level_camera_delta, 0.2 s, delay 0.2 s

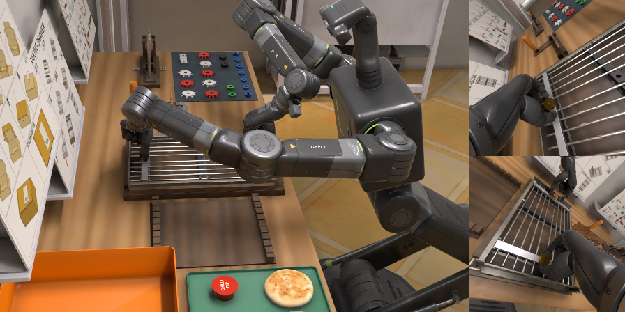R 105 921 1473, 0 100 0, -100 0 6, 9, tips 16 30 124, 15 64 125, 6 45 63, -10 43 56, -22 42 50. L -194 921 1436, 0 100 1, 24 0 -97, 21, tips 16 -22 124, 15 -72 126, 7 -44 74, -10 -41 65, -22 -40 58. Base. Camera 1803, 3 54 84, 100 -5 0

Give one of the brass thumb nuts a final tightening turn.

R500500499500501500504t500497500i500503500m500500500r499500500l501499501 L500500500500500500501t500500500i500500500m500500501r500500501l501501501 B500500500
